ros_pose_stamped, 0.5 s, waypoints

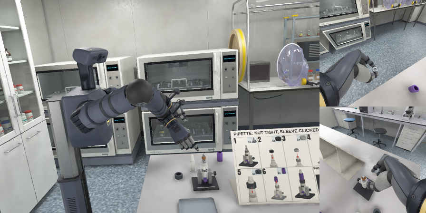R 530 -243 1101, 55 7 -84, 12 -99 0, 20, tips 15 22 125, 15 71 126, 6 43 74, -10 41 66, -21 39 60. L 558 121 1112, 52 -18 -84, -33 -94 0, 5, tips 16 -33 124, 16 -60 125, 7 -45 62, -10 -43 56, -22 -42 51. Base. Camera 326 -1211 1554, 6 97 -25, 99 -9 -8
right_pose: {position: {x: 0.5300, y: -0.2427, z: 1.1011}, orientation: {x: -0.956, y: -0.057, z: -0.286, w: 0.017}}
right_gripper: {position: 0.0196}
right_thumb: {thumb_x: 0.0146, thumb_y: 0.0224, thumb_z: 0.1245}
right_index: {index_x: 0.0150, index_y: 0.0709, index_z: 0.1257}
right_middle: {middle_x: 0.0064, middle_y: 0.0432, middle_z: 0.0740}
right_ring: {ring_x: -0.0099, ring_y: 0.0405, ring_z: 0.0661}
right_little: {little_x: -0.0214, little_y: 0.0392, little_z: 0.0597}
left_pose: {position: {x: 0.5580, y: 0.1213, z: 1.1124}, orientation: {x: 0.944, y: -0.161, z: 0.282, w: 0.049}}
left_gripper: {position: 0.0049}
left_thumb: {thumb_x: 0.0156, thumb_y: -0.0326, thumb_z: 0.1241}
left_index: {index_x: 0.0161, index_y: -0.0597, index_z: 0.1253}
left_middle: {middle_x: 0.0069, middle_y: -0.0453, middle_z: 0.0623}
left_ring: {ring_x: -0.0103, ring_y: -0.0426, ring_z: 0.0559}
left_little: {little_x: -0.0220, little_y: -0.0419, little_z: 0.0507}
base: {forward: 0.0000, left: 0.0000, turn_left: 0.000}

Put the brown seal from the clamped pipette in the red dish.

right_pose: {position: {x: 0.5139, y: -0.2472, z: 1.0672}, orientation: {x: -0.958, y: -0.035, z: -0.284, w: 0.014}}
right_gripper: {position: 0.0200}
right_thumb: {thumb_x: 0.0147, thumb_y: 0.0220, thumb_z: 0.1250}
right_index: {index_x: 0.0149, index_y: 0.0709, index_z: 0.1257}
right_middle: {middle_x: 0.0063, middle_y: 0.0433, middle_z: 0.0741}
right_ring: {ring_x: -0.0099, ring_y: 0.0405, ring_z: 0.0662}
right_little: {little_x: -0.0211, little_y: 0.0392, little_z: 0.0597}
left_pose: {position: {x: 0.5614, y: 0.1285, z: 1.1141}, orientation: {x: 0.946, y: -0.153, z: 0.283, w: 0.045}}
left_gripper: {position: 0.0000}
left_thumb: {thumb_x: 0.0172, thumb_y: -0.0472, thumb_z: 0.1195}
left_index: {index_x: 0.0183, index_y: -0.0449, index_z: 0.1201}
left_middle: {middle_x: 0.0068, middle_y: -0.0454, middle_z: 0.0624}
left_ring: {ring_x: -0.0106, ring_y: -0.0424, ring_z: 0.0558}
left_little: {little_x: -0.0213, little_y: -0.0410, little_z: 0.0511}
base: {forward: 0.0001, left: 0.0000, turn_left: 0.000}
